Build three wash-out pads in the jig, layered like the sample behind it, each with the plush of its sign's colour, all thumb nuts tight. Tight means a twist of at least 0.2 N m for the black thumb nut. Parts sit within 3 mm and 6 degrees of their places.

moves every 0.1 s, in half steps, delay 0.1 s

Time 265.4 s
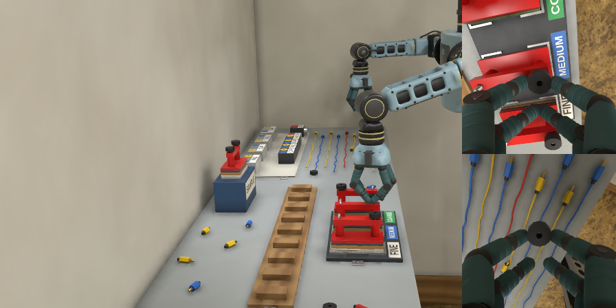C514 R618618876500600500598500522022t519481631i519520631m481513629r481487630e695562877 L575625618500600500593500462020t518518630i519483631m481494627r481507627e649549626

L501508504500526500500
L493504508500572500500
L488500513500614500500
L487500517500638500500
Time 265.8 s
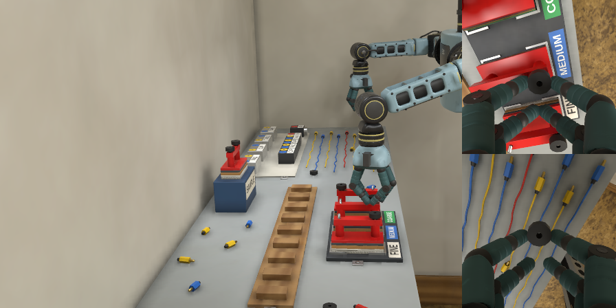C514 R618618876500600500598500522022t519481631i519520631m481513629r481487630e695562877 L575625618500600500586500449020t518518630i519482631m481494627r481507627e648549626

L490500520500644500500
L495500524500646500500
L501500524500646500500
L505500523500646500500
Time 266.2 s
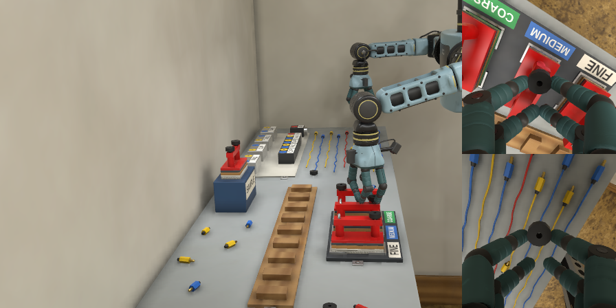C514 R618618876500600500598500522022t519481631i519520631m481513629r481487630e695562877 L573625622500600500520500402020t518518630i519483631m481494627r481507627e647552626

L511500522500644500500
L514500519500644500500
L518500517500644502500e516488499
L521500512500646502500
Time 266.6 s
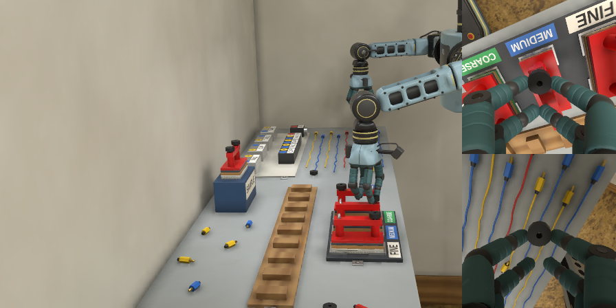C514 R618618876500600500598500522022t519481631i519520631m481513629r481487630e695562877 L574626626500600500438500421020t518518630i519483631m481494627r481507627e647550626

L524500507500646500500
L525500503500646500500
L524500497500644500500
L523500493502646500500
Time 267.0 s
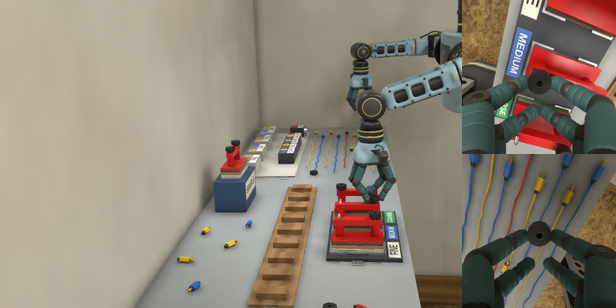C514 R618618876500600500598500522022t519481631i519520631m481513629r481487630e695562877 L577626627500600500400500497020t518518630i519483631m481494627r481507627e650548626

L522500489500646500500
L519500486500646500500
L514500481500646500500
L510498480500646500500
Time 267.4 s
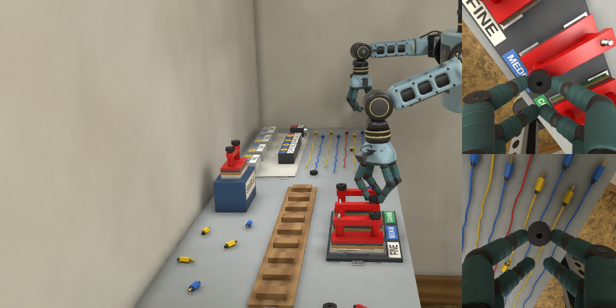C514 R618618876500600500598500522022t519481631i519520631m481513629r481487630e695562877 L581626626500600500433500574020t519518630i519482631m481494627r481507627e653544627

L506498478500646500500
L501500477500644500500
L495500478500644500500
L492500479500646500500
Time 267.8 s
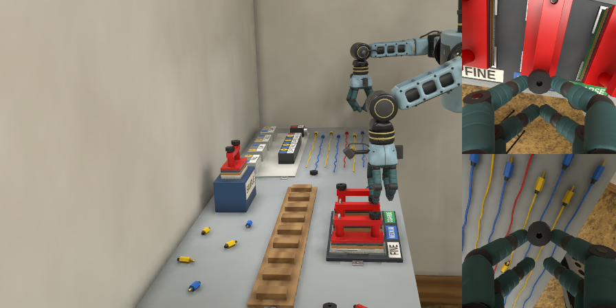C514 R618618876500600500598500522022t519481631i519520631m481513629r481487630e695562877 L582626622500600500513500599020t519518630i519482631m481494627r481507627e654544627

L488498482500646500500
L483500485500646500500
L486498491500620500500
L491498496500574500500
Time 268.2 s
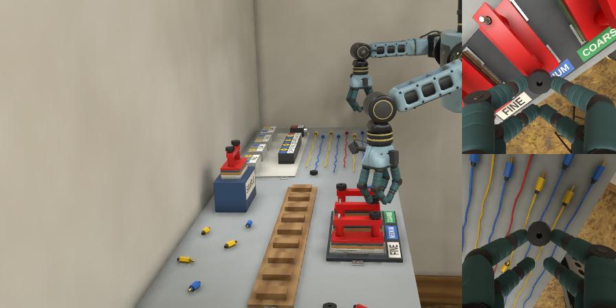C514 R618618876500600500598500522022t519481631i519520631m481513629r481487630e695562877 L580626619500600500584500554020t518518630i519482631m481494627r481507627e652547626

Lt500490497i500517493m500503498r500497498
hold
hold
hold
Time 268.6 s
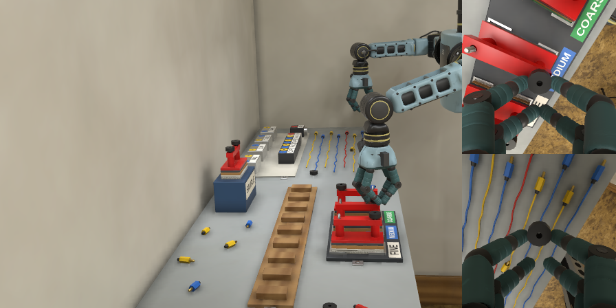C514 R618618876500600500598500522022t519481631i519520631m481513629r481487630e695562877 L578626618500600500597500525020t519518630i519483631m481494626r481507626e651548626

hold
Lt500489496i500518492m500504498r500496498
Li500519492r500495498
Lm500505498
Lt500488496
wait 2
L502496502t500494498i500510496m500502499r500498499
L502492502t500501500i500501500m500499500r500499500
L502490502t500502500i500498500m500498500r500502500
L504490501500494500500t500504500i500496500m500496500r500504500e506504499
L509492506500454500500t500506500i500495500m500490502r500510502
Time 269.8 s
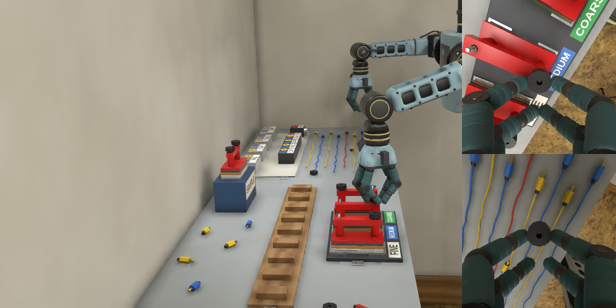C514 R618618876500600500598500522022t519481631i519520631m481513629r481487630e695562877 L578625618500600500597499525023t519520631i519481631m481493627r481508627e651548626

L516496509500410500500i500495500m500487503r500512503
L519498512500376500500t500502500m500487503r500512503
L519498514500364500500m500490503r500509503
L514498519500362500500r500506502
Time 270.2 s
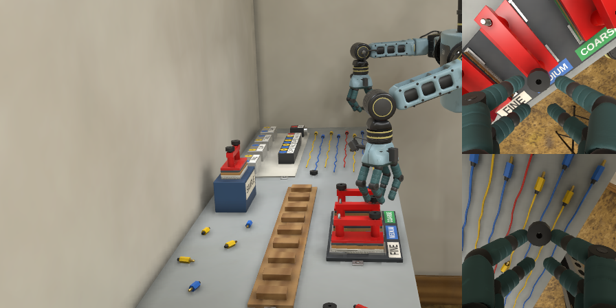C514 R618618876500600500598500522022t519481631i519520631m481513629r481487630e695562877 L581624620500600500572500570033t519525631i519476631m481481629r481519629e653547626

L510498520500362500500
L505500523500362500500t500500501m500498501
L503498522500360500500
L496498521500360500500r500501500
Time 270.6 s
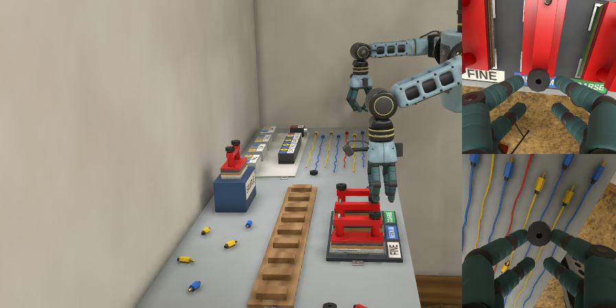C514 R618618876500600500598500522022t519481631i519520631m481513629r481487630e695562877 L582624623500600500497500600033t519525631i519475631m481476631r481524631e654544627

L492498520500360500500e494508499
L488500519500362500500
L485500515500362500500
L484500510500362500500
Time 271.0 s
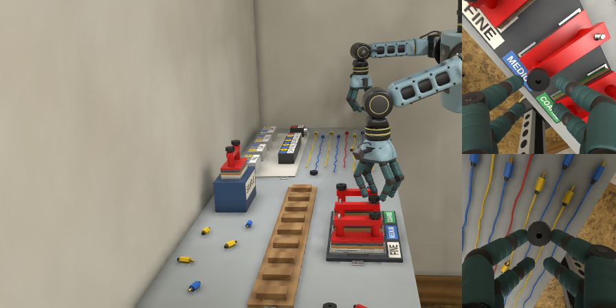C514 R618618876500600500598500522022t519481631i519520631m481513629r481487630e695562877 L580624627500600500424500565033t519525631i519475631m481476631r481524631e653545627

L481500506500360500500
L480498502500360500500
L479498498500360500500
L480498492500362500500
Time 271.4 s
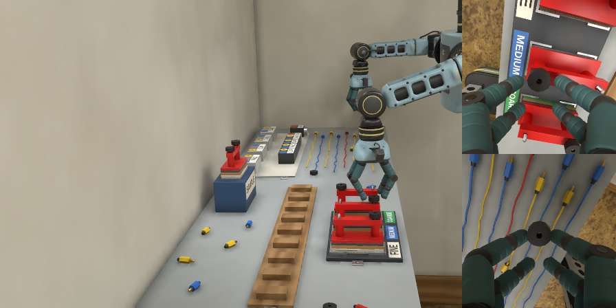C514 R618618876500600500598500522022t519481631i519520631m481513629r481487630e695562877 L577624628500600500401500487033t519525631i519475631m481476631r481524631e650547627

L483500489500362500500
L487500484500362500500
L490500482500360500500
L494500479500360500500
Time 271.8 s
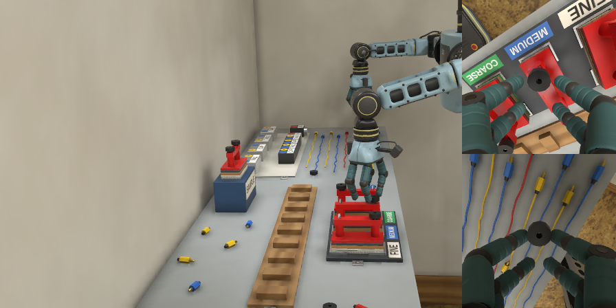C514 R618618876500600500598500522022t519481631i519520631m481513629r481487630e695562877 L573624626500600501442501418033t519525631i519475631m481476631r481524631e648550626

L497498478500360500500
L502498479500362500500
L508498480500362500500e504500499
L512500479500362500500
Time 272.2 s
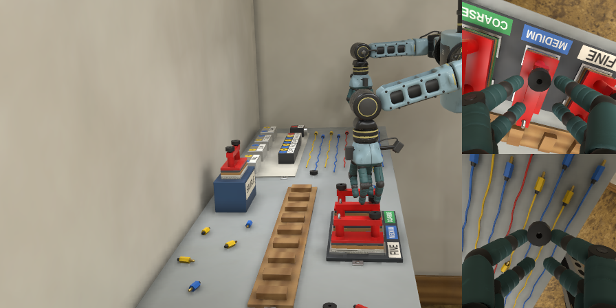C514 R618618876500600500598500522022t519481631i519520631m481513629r481487630e695562877 L573624622500600501522501402033t519525631i519475631m481476631r481524631e647551627

L514498481500362500500
L519498484500362498500
L520498490500368498500
L517500494500406500500
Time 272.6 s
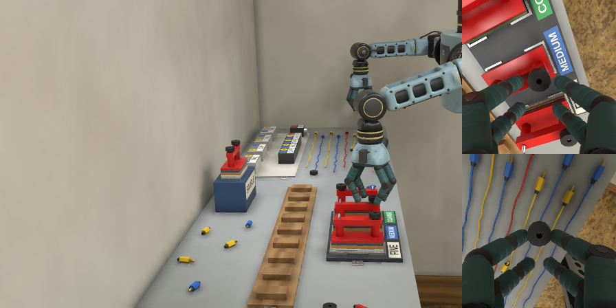C514 R618618876500600500598500522022t519481631i519520631m481513629r481487630e695562877 L575624619500600500587500450033t519525631i519475631m481476631r481524631e648549627

hold
L504500499500486500500
L502498500
hold
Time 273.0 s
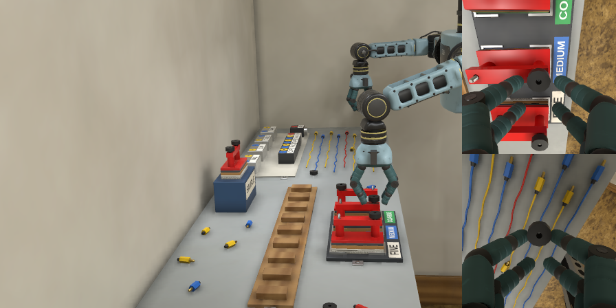C514 R618618876500600500598500522022t519481631i519520631m481513629r481487630e695562877 L576624618500600500598500479033t519525631i519475631m481476631r481524631e649547627

hold
Lt500494500i500505500m500506500r500495500
L502500500
L502502500t500494500r500495500
Lt500496500i500505500m500504500r500495500
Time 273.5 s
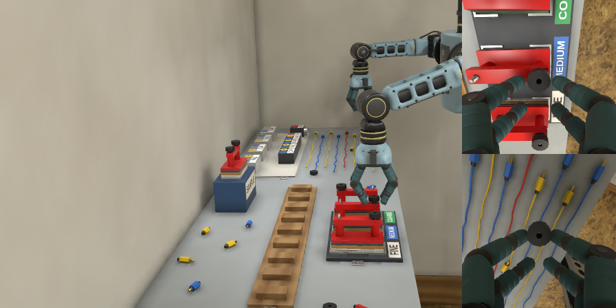C514 R618618876500600500598500522022t519481631i519520631m481513629r481487630e695562877 L576624618500600500598500479027t519521632i519478631m481479631r481522631e649547627

Lt500493497i500509497m500509496r500491497
L500502502500508500500t500487495i500518493m500518493r500483493
L495502503500546502500t500486494i500521491m500519491r500482492
L487502507500590502500t500488495i500519493m500512495r500488495
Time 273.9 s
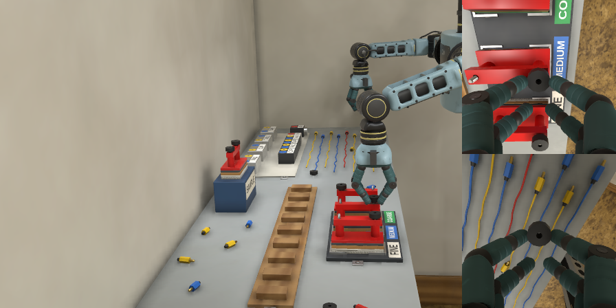C514 R618618876500600500598500522022t519481631i519520631m481513629r481487630e695562877 L576624618500600500598500478022t519518631i519480631m481488629r481513629e649547627

L484500512500622500500t500486495i500520492m500508497r500493497
L485500515498634500500
L488500519498638500500r500493497
L492500522500640500500t500487496i500519493m500506498r500494498
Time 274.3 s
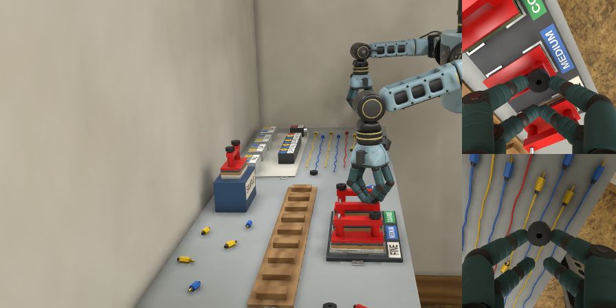C514 R618618876500600500598500522022t519481631i519520631m481513629r481487630e695562877 L574625619500600500567500426020t519517630i519481630m481495627r481507626e648550627

L497500523500640500500t500488496i500517494m500504498r500495498
L501500524500638500500t500489497m500503499r500496499
L507500523500638502500t500490497i500514495m500501499r500498499
L511500522500638502500t500491498i500513496m500500499r500499500
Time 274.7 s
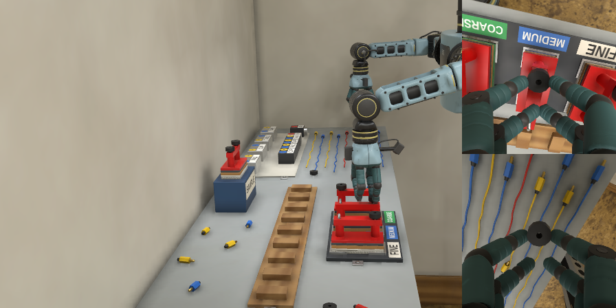C514 R618618876500600500598500522022t519481631i519520631m481513629r481487630e695562877 L573625623500600500490500401020t519518631i519481630m481495627r481507627e647551627

L516500519500640500500t500492498i500511497m500499501r500501501
L517500515500640500500t500493498i500509497m500498501r500502501e510494498
L521502512500638500500i500508498m500497501r500503501
L522502508500638500500t499495498i500506498m500496501r500504501
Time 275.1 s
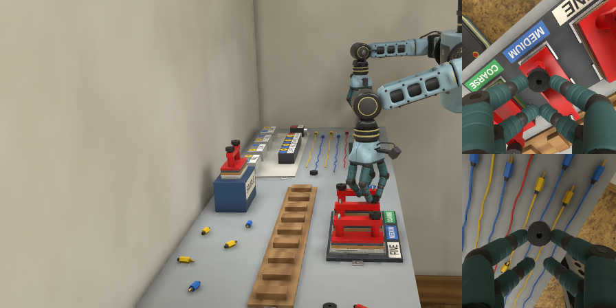C514 R618618876500600500598500522022t519481631i519520631m481513629r481487630e695562877 L574625627500600500419500441021t519518631i519481631m481493628r481508628e648549627

L525502503500638500500t499496499i500505499m500495502r500505502
L524502497500638500500i500507498m500497501r500503501
L523500493500638500500t500493498i500511497m500503499r500498499
L522500489500640500500t500490497i500514495m500507497r500494497
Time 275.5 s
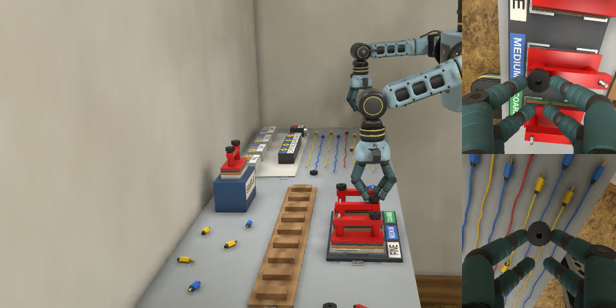C514 R618618876500600500598500522022t519481631i519520631m481513629r481487630e695562877 L578625628500600500402500519022t518518631i519480631m481489629r481512629e651546626

L519500486500640500500t500491497
L516500480500640500500
L512500479500638500500t500492498i500512497m500500501r500499500
L507500476500638500500t500493498i500510497m500498501r500501501
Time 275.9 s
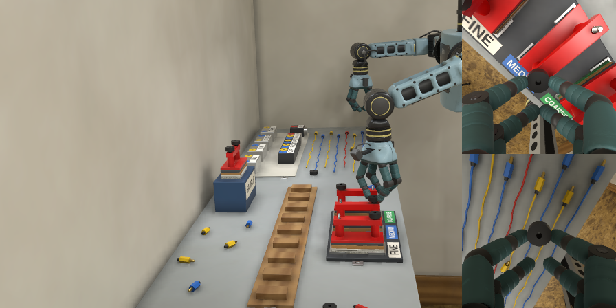C514 R618618876500600500598500522022t519481631i519520631m481513629r481487630e695562877 L581625625499600500448500585020t519517631i519481631m481494627r481508627e654544627

L501500477500638500500t500494498m500497501r500502501
L497502476500640500500t500495499i500508498m500497501r500504502
L494502479500640500500t500496499i500506499m500496502r500505502
L490502480498640500500m500496501
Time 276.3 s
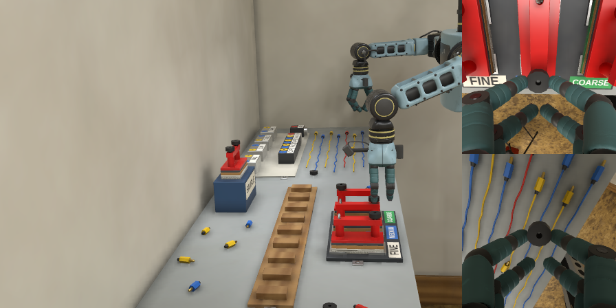C514 R618618876500600500598500522022t519481631i519520631m481513629r481487630e695561877 L582625622500600500528500596021t519518631i519481631m481491628r481510628e654544626

L485500485498638500500t500496499i500505499r500503501e487526497
L483502487498632500500m500497501r500502501
L488500492500592500500
L493500495500548500500i500506498m500501500r500499500
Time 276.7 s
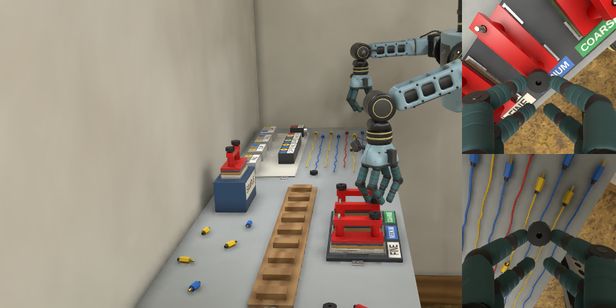C514 R618618876500600500598500522022t519481631i519520631m481513629r481487630e695562877 L580625619500600500589500545021t519518631i519480631m481488629r481514630e652548626

Lt500495499
Lm500501499r500499499
L502502500t500496499r500501500
Lt500497499i500503499m500499500r500501500
L502500500t500499500i500501500
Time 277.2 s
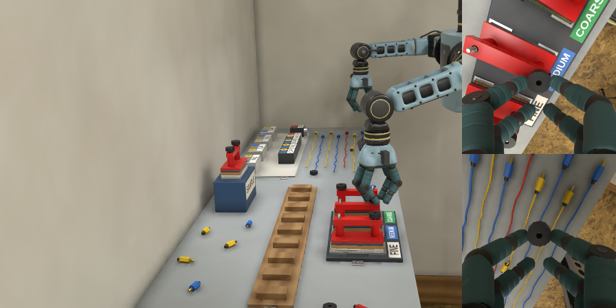C514 R618618876500600500598500522022t519481631i519520631m481513629r481487630e695562877 L579625618500600500597500525021t519518631i519481631m481488629r481514630e652549626

Lt500501500i500499500
Lt500503500i500497500m500497500r500503500
Lt500505500i500495500m500495501r500505501
Lt500507500i500493500m500490501r500509501
Lt500504500i500497500m500491501r500508501
Lm500492501
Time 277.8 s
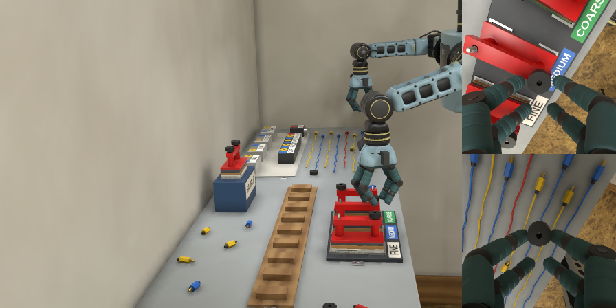C514 R618618876500600500598500522022t519481631i519520631m481513629r481487630e695562877 L578625618500600500597500525033t519524632i519475631m481482630r481519630e652549626

Lr500504501
L502496500
L502496502500494500500
L509496504500456500500r500501500
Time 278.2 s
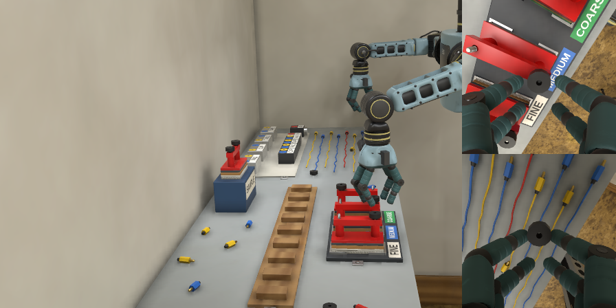C514 R618618876500600500598500522022t519481631i519520631m481513629r481487630e695562877 L578625618500600500597500525034t519525631i519475631m481476631r481524631e652549626

L516498507500410500500
L519498510500376500500
L517498515500364500500
L514500519500362500500
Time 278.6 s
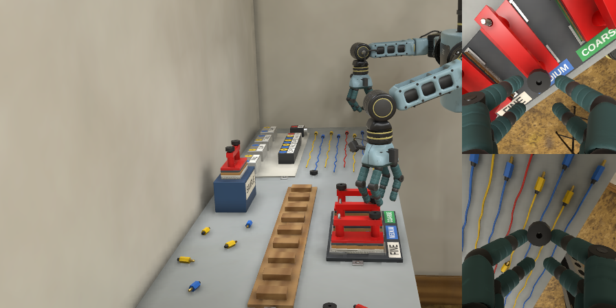C514 R618618876500600500598500522022t519481631i519520631m481513629r481487630e695562877 L581625619500600500571500570034t519525631i519475631m481476631r481525631e653546626

L510500520500362500500
L506500521500362500500
L503498522500360500500
L496498521500360500500e500502500
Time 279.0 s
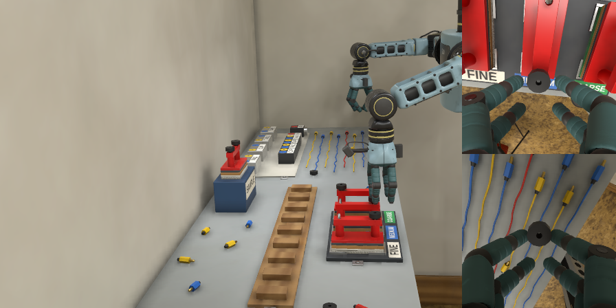C514 R618618876500600500598500522022t519481631i519520631m481513629r481487630e695562877 L582625623500600500497500600034t519525631i519475631m481476631r481525631e654544627

L492498522500360500500e494508499
L488500519500362502500e489514498
L484500513500362502500
L484500510500362500500
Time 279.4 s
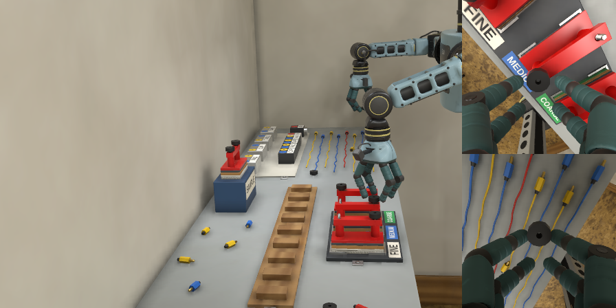C514 R618618876500600500598500522022t519481631i519520631m481513629r481487630e695562877 L580625626500600500424500565034t519525631i519475631m481476631r481525631e653545627

L483498506502360500500
L480498502500360500500
L479500498500360500500
L482500493500362500500
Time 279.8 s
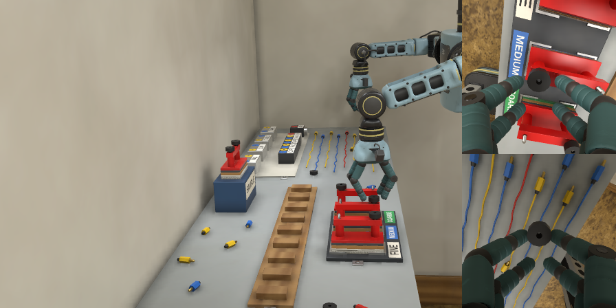C514 R618618876500600500598500522022t519481631i519520631m481513629r481487630e695562877 L577625627500600500401500487034t519525631i519475631m481476631r481525631e650547626

L483498489500362502500
L487498484500362500500
L488498482500362500500
L494500481500362500500
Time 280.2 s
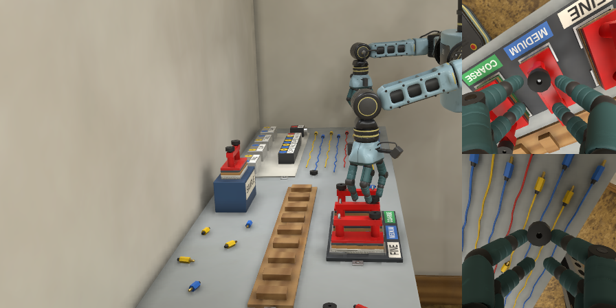C514 R618618876500600500598500522022t519481631i519520631m481513629r481487630e695562877 L574625625500600500442500418034t519525631i519475631m481476631r481525631e648550626

L497500478500362500500
L504500479500360500500
L506498478500360500500
L510498481500362500500
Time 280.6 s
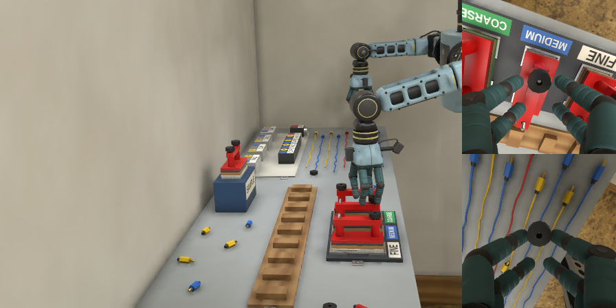C514 R618618876500600500598500522022t519481631i519520631m481513629r481487630e695562877 L573625622500600500522500402034t519525631i519475631m481476631r481525631e647551627

L515498483500362500500
L519500486500362500500e512488499
L520498488500368500500
L515498493500408500500
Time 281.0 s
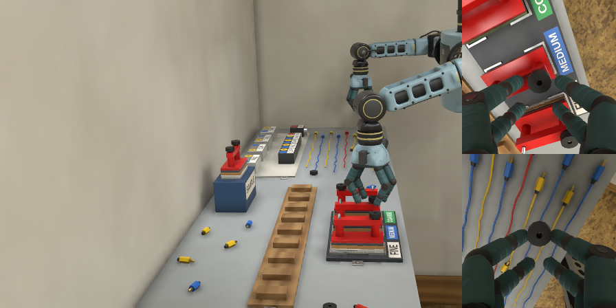C514 R618618876500600500598500522022t519481631i519520631m481513629r481487630e695562877 L575625619500600500587500450034t519525631i519475631m481476631r481525631e648549627

L509498496500452500500
hold
hold
hold
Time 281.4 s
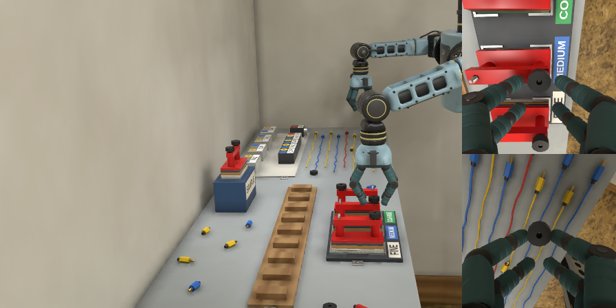C514 R618618876500600500598500522022t519481631i519520631m481513629r481487630e695562877 L576625618500600500598500479034t519525631i519475631m481476631r481525631e649548627

Lt500494500i500505500m500504500r500495500
L502500500
Lt500494500i500505500m500504500r500495500
Lt500496500i500505500m500504500r500495500
Lt500493498i500508498m500507498r500492498
